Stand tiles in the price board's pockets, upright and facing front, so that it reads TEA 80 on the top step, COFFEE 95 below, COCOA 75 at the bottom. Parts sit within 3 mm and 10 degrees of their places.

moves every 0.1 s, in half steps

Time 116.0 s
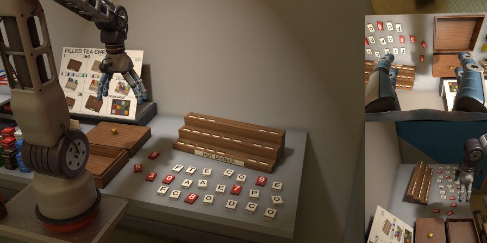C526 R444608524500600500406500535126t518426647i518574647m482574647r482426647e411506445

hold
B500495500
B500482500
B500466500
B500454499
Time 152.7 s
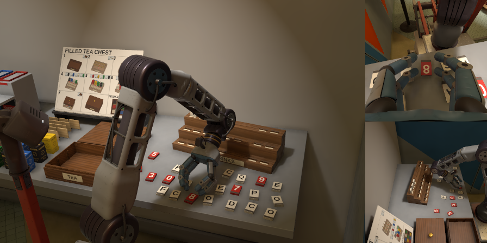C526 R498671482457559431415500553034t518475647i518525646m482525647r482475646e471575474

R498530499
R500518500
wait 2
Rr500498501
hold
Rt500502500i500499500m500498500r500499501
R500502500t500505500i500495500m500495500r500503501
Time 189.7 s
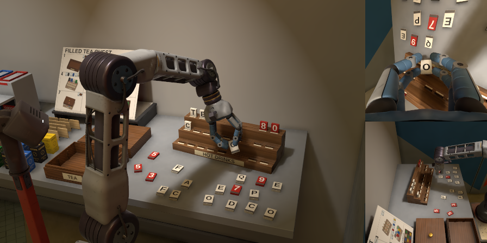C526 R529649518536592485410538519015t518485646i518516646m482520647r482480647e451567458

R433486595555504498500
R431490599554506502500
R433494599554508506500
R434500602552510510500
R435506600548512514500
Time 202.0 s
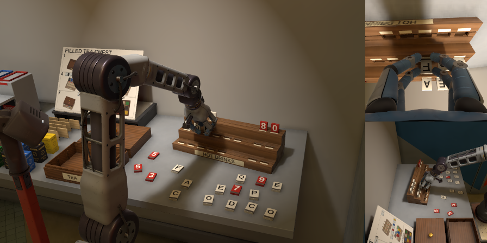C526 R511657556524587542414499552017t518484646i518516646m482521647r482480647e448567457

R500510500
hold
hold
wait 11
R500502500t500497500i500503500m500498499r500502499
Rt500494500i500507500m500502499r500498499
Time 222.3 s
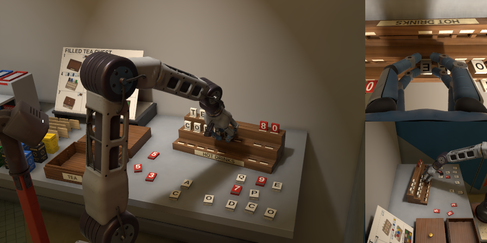C526 R529659545527586544414501551017t518483646i518516646m482520647r482479647e452567457

R500502500t500494501i500507501m500502500r500498500
Rt500492501i500509501m500505500r500496500
Rm500505500r500496500
hold
R496496494i500502500
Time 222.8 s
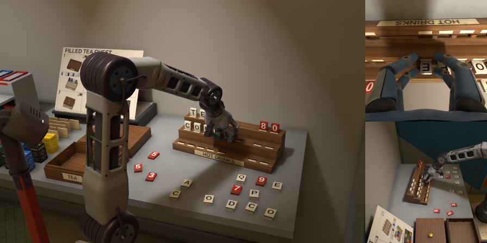C526 R529659545527586544414501551033t518475647i518524647m482524647r482475647e452567457

R493490486498500499500
R497484472496500498500
R503478458494498499500
R522478440479494504500
R539480425462490507500
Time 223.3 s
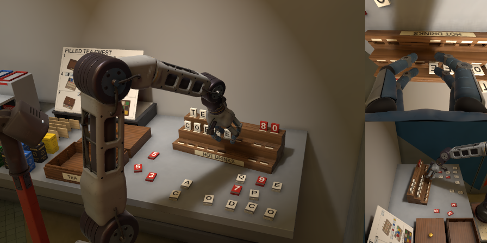C526 R532654533525591534412506548034t518475647i518525647m482525647r482475647e449566453

R553488418451490513500
R559494419445490516500
R562502427444490519500
R562504433445494522500
R559510439445496522500
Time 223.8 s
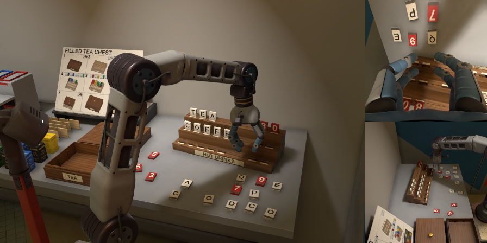C526 R547653512507599489407511536034t518475647i518525647m482525647r482475647e465571463

R557514444445498522500
R557520449446500524500
R556526452447504527500
R554532456447506527500
R550538461449508526500
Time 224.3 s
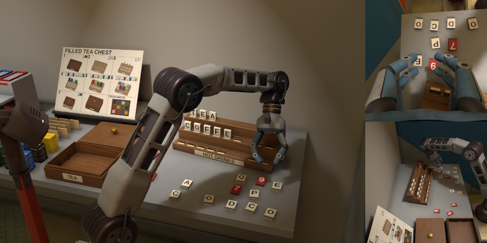C526 R561659497484581444406505534034t518475647i518525647m482525647r482475647e492587480

R540542469455508524500
R530542480463506521500
R520540489473504517500
R512534492484502511500
R504520495
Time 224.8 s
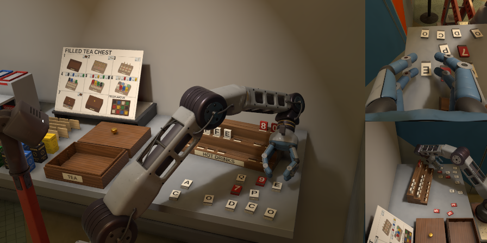C526 R567668492470562427407500538034t518475647i518525647m482525647r482475647e508605489

R501508498497500501500
hold
hold
R501514503
R501528503500502500500
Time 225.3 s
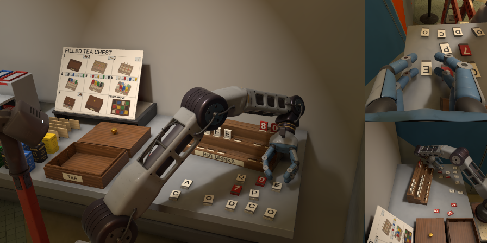C526 R567671493470561427407500538034t518475647i518525647m482525647r482475647e509606490

R501526503
R500516500
hold
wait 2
R500502500498500499500t500504500i500496500m500496500r500503500
R499500502t500508500i500492500m500493500r500507500
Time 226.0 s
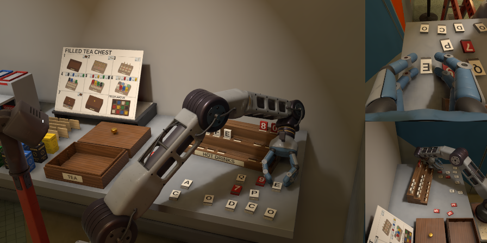C526 R567673493469561427408500539033t518476647i518525647m482525647r482475647e510608490

Rt500506500i500494500m500489500r500510500
Rt500506500i500494500m500494500r500505500
Rt500501499i500498499m500498499r500502499
Rt500502499i500497499m500496498r500503498
hold
R500498500
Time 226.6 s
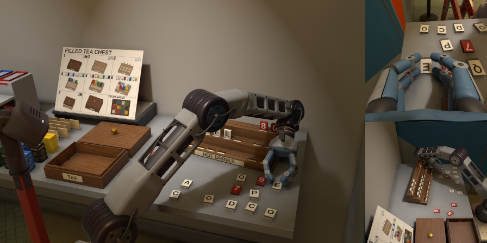C526 R567673493469560426408500539017t518484646i518516646m482520647r482479646e510608490

R499482502503500497500
R496464505508498492500
R489450510521496487500
R481444518533494484500
R474444524543492482500r500504499
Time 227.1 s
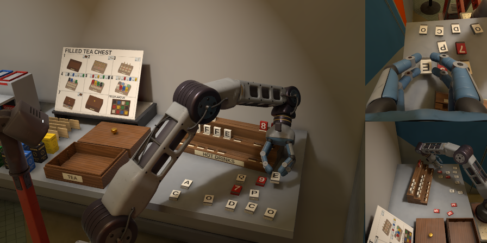C526 R565664495477573436407503536016t518484646i518516646m482520647r482479646e502597486

R471450531548490479500
R470454535551492478500
R469460537552494481500
R467466540552496481500
R466472544553498479500
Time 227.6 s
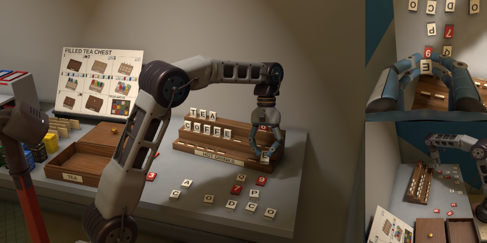C526 R557653506497597475405505531016t518484646i518516646m482520647r482479646e481578471

R465476546553500479500
R465478550552504481500
R464484554554506482500
R462490558554506480500
R460496563552510481500
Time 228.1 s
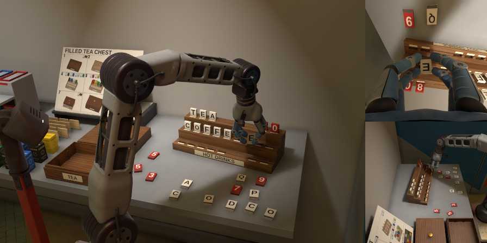C526 R547648522515596524407506537016t518484646i518516646m482520647r482479646e460569457

R460502568549514482500
R463512565543516486500
R471522557535516489500
R482530540522510494500
R491530525511506500500
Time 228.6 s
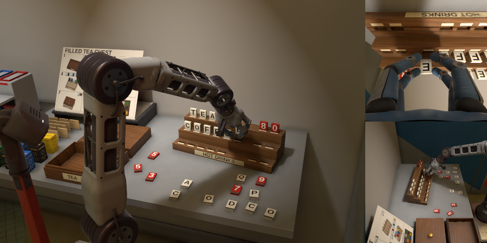C526 R539652538531580551414501550016t518484646i518516646m482520647r482479646e450567453

R497520512
R500508504
hold
hold
hold
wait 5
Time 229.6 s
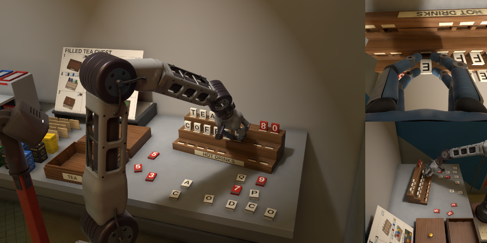C526 R539654540531579552414500551016t518484646i518516646m482520647r482479646e452567454

R500504500
R499510502501498503500
R499512502
R500514500
R501516498
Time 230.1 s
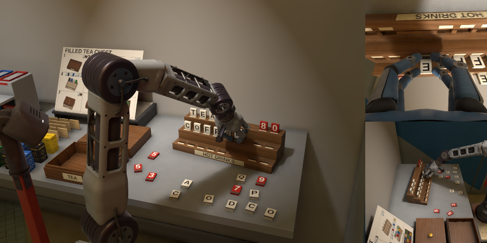C526 R539657540530579553414499551016t518484646i518516646m482520647r482479646e453567455

R500516500
R500510500
hold
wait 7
Rt500499500m500497499r500503499
R500502500t500496500i500503500m500500499r500500499
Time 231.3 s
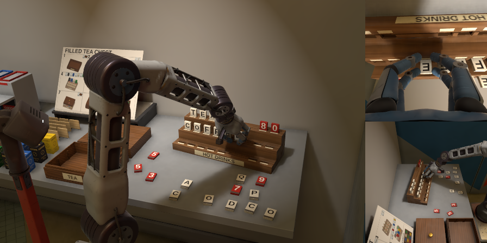C526 R539659540530579553414498551016t518484646i518516646m482520647r482479646e454567455

Rt500493501i500507501m500504500r500497500
Rt500492501i500509501m500505500r500496500
hold
R498500499i500504500
R496496494
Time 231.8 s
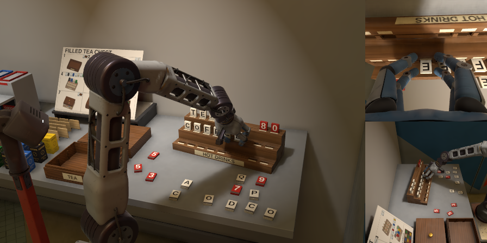C526 R539659540530579553414498551034t518475647i518525647m482525647r482475646e454567455

R495490487
R494484473
R494478458495498502500
R507478440480494511500
R524482425465488520500
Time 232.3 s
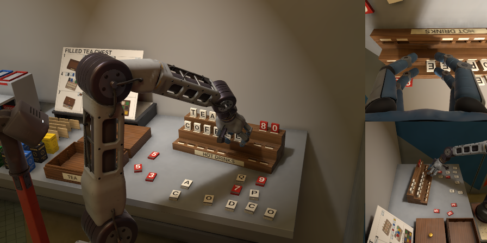C526 R539654528524586546412499548034t518475647i518525647m482525647r482475646e450566451

R533492425454488526500
R537500431449490528500
R538508438447492527500
R536512446445494526500
R535518454444496524500
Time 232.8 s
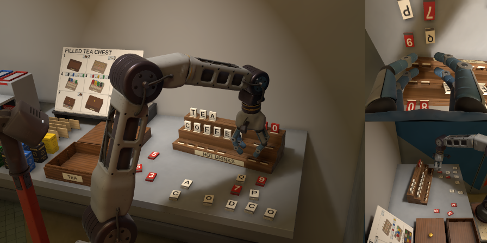C526 R547655510498600502409498541034t518475647i518525647m482525647r482475646e467571460

R534524462442498523500
R531530468442500523500
R527534473445500522500
R521538481451500518500
R518540488459502515500
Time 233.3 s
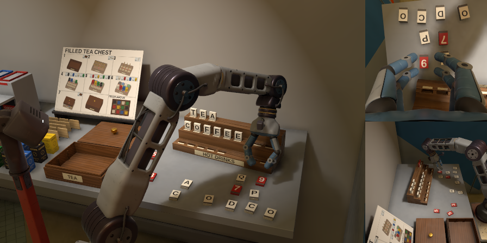C526 R554663501480588456409500542034t518475647i518525647m482525647r482475646e489584477

R511538494470502513500
R506534496483500510500
R503520497
hold
hold
hold
